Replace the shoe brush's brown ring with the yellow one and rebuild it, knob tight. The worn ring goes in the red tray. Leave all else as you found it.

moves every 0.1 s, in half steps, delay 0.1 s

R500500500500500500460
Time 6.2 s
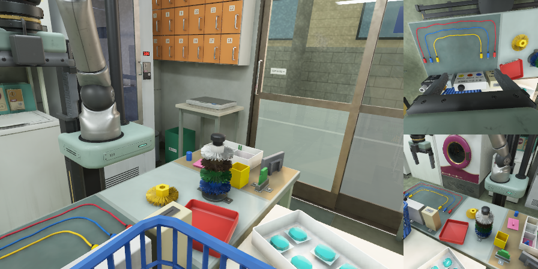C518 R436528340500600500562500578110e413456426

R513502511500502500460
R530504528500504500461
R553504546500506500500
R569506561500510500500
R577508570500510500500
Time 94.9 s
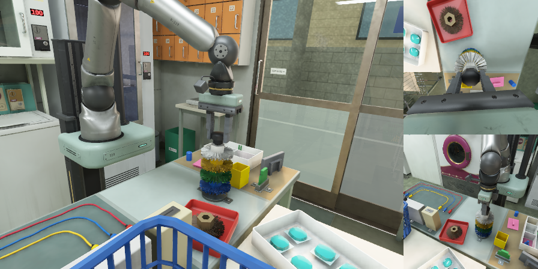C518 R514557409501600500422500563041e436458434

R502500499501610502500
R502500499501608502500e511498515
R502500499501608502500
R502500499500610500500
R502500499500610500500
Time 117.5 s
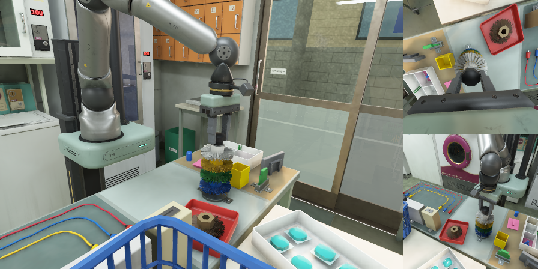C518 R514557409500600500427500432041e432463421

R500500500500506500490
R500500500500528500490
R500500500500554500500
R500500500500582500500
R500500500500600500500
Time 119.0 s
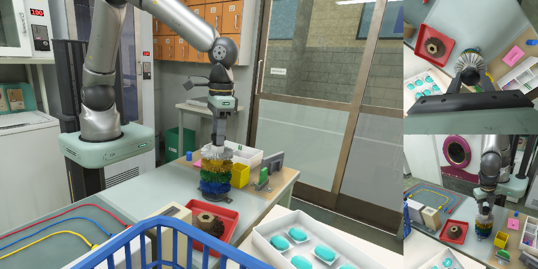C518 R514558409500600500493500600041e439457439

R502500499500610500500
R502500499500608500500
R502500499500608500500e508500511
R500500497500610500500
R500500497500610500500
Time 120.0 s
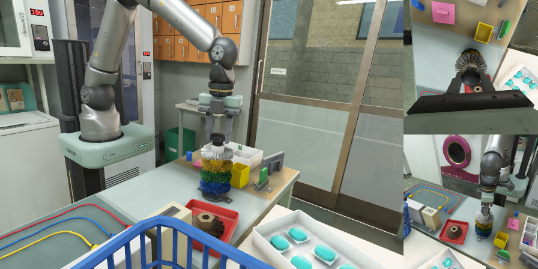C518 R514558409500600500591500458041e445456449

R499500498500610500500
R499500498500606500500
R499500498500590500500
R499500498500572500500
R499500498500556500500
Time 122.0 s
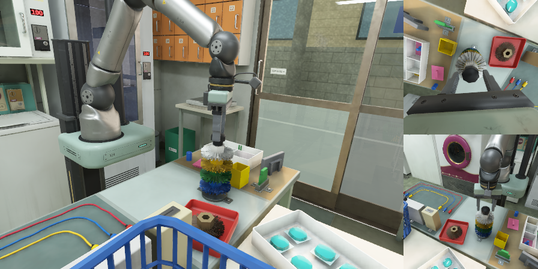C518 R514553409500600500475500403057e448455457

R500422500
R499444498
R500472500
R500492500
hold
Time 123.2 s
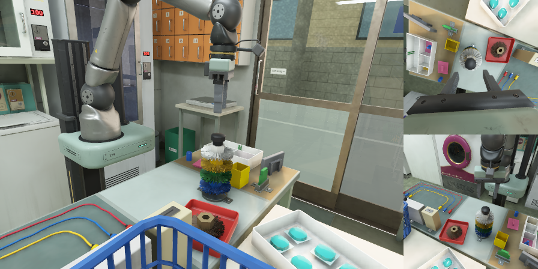C518 R514535409500600500475500403057e442452459

done
